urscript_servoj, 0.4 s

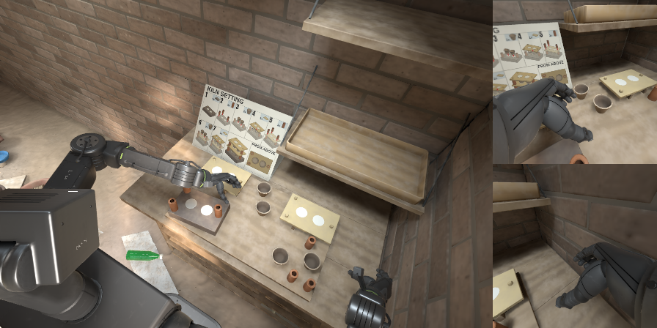R joints -19 56 36 117 44 -67 79, 469 -499 166, 56 32 -77, 50 -86 0, 70, tips 13 -2 104, 18 81 106, 3 81 105, -10 81 102, -23 79 90. L joints 84 38 -95 114 43 -46 105, 518 -23 141, -2 -61 -79, -100 4 -1, 65, tips 12 -1 105, 18 -79 106, 3 -78 106, -11 -76 103, -24 -80 90. Torso joints 658. Base. Camera 98 -270 897, 58 28 -77, 49 -87 5
servoj([-0.3321, 0.9804, 0.6335, 2.0451, 0.7722, -1.1618, 1.3762]) # right
rq_move(33) # right
set_thumb([0.013, -0.002, 0.104]) # right
set_index([0.018, 0.081, 0.106]) # right
set_middle([0.003, 0.081, 0.105]) # right
set_ring([-0.010, 0.081, 0.102]) # right
set_little([-0.023, 0.079, 0.090]) # right
servoj([1.4589, 0.6557, -1.6499, 1.9839, 0.7538, -0.8065, 1.8291]) # left
rq_move(50) # left
set_thumb([0.012, -0.001, 0.105]) # left
set_index([0.018, -0.079, 0.106]) # left
set_middle([0.003, -0.078, 0.106]) # left
set_ring([-0.011, -0.076, 0.103]) # left
set_little([-0.024, -0.080, 0.090]) # left
set_torso([0.658])
set_base([0.000, 0.000, 0.0000])

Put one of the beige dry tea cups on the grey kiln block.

servoj([-0.3336, 0.9784, 0.6351, 2.0456, 0.7728, -1.1605, 1.3744]) # right
rq_move(34) # right
set_index([0.018, 0.081, 0.105]) # right
set_middle([0.003, 0.080, 0.105]) # right
set_ring([-0.010, 0.082, 0.102]) # right
set_little([-0.024, 0.081, 0.089]) # right
servoj([1.4883, 0.3881, -1.7168, 1.4614, 1.0729, -0.6186, 1.4170]) # left
rq_move(31) # left
set_thumb([0.013, 0.003, 0.105]) # left
set_index([0.018, -0.081, 0.106]) # left
set_middle([0.003, -0.081, 0.106]) # left
set_ring([-0.011, -0.081, 0.102]) # left
set_little([-0.024, -0.082, 0.089]) # left
set_base([0.000, 0.000, -0.0001])
